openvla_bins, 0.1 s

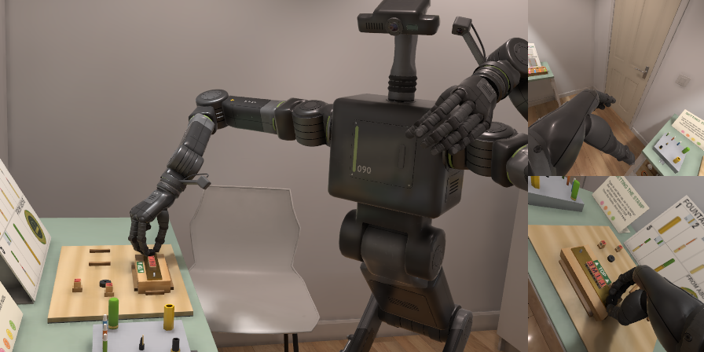R -270 171 1421, -6 98 21, -73 10 -68, 17, tips 15 29 124, 24 61 126, 6 61 125, -10 43 55, -22 42 51. L 235 -65 914, -78 61 14, 10 -10 99, 96, tips 15 12 123, 21 -106 124, 4 -106 125, -13 -107 122, -28 -104 102. Camera 1320, 7 -98 -21

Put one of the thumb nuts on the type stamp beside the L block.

128 128 128 125 166 136 5 128 128 128 128 128 128 128 128 128 128 128 128 128 128 128 128 128 128 128 128 128 255 128 128 128 128 128 128 128 128 128 128 128 128 128 128 128
